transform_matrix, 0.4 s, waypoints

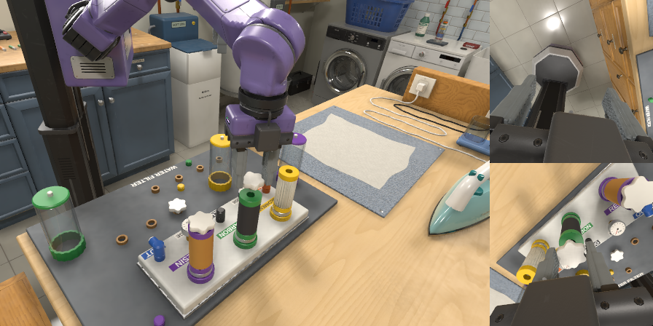R 375 -715 197, 0 0 -100, -100 -5 0, 40. L 417 -75 247, 0 0 -100, 0 -100 0, 94. Base. Camera 244 -1114 509, 23 79 -56, 97 -22 8
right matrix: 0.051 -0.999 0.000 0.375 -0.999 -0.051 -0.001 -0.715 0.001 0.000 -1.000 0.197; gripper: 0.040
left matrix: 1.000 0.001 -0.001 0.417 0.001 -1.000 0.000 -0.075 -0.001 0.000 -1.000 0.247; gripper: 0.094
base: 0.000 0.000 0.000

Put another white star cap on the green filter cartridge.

right matrix: 0.043 -0.999 -0.003 0.376 -0.999 -0.043 0.010 -0.715 -0.010 0.003 -1.000 0.188; gripper: 0.034
left matrix: 1.000 0.001 -0.001 0.417 0.001 -1.000 -0.001 -0.075 -0.001 0.001 -1.000 0.247
